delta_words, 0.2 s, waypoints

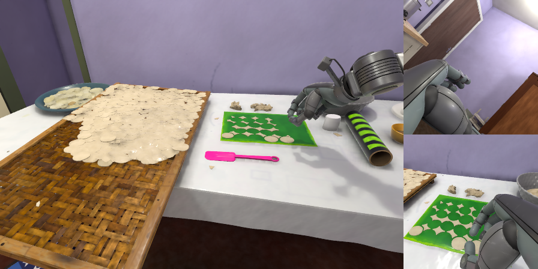R 254 324 614, -53 85 8, 18 2 98, 3, tips 21 40 128, 22 71 129, 7 52 88, -12 47 78, -26 46 70. L -170 198 -326, -77 2 64, 62 26 74, 114, tips 18 13 147, 25 -124 148, 5 -124 149, -15 -125 145, -33 -123 122. Camera 412, -1 51 86, 100 1 0

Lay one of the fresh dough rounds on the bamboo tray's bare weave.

R right 5 down 17 away 17 ccw 1 tipright 4 open 1t500499500i500501500m500500500r500500500l501500501 L right 0 tipaway 0
